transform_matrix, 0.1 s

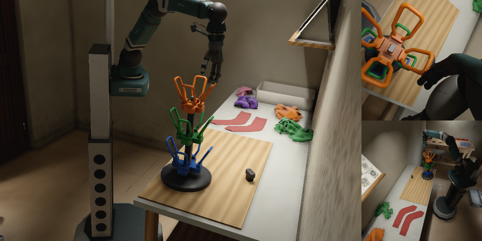R 356 -505 1381, -36 -51 -78, 59 52 -62, 62, tips 15 7 125, 21 82 125, 4 86 125. Base. Camera 64 -1761 1727, 14 91 -39, 99 -13 7
matrix: -0.723 0.587 -0.364 0.356 0.682 0.523 -0.511 -0.505 -0.109 -0.618 -0.779 1.381; gripper: 0.062; thumb: 0.015 0.007 0.125; index: 0.021 0.082 0.125; middle: 0.004 0.086 0.125
base: 0.000 0.000 0.000

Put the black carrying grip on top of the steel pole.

matrix: -0.652 0.681 -0.334 0.405 0.720 0.415 -0.557 -0.512 -0.240 -0.603 -0.761 1.365; gripper: 0.052; thumb: 0.015 0.011 0.125; index: 0.021 0.077 0.125; middle: 0.004 0.081 0.125
